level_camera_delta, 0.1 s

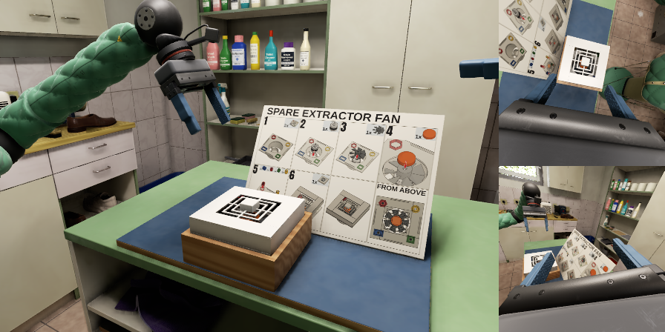R 322 -2 455, -54 7 84, 77 -37 52, 110. L -78 118 621, 44 87 -24, -48 0 -88, 90. Camera 1263, -1 32 95, 100 2 0

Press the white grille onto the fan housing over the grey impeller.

done
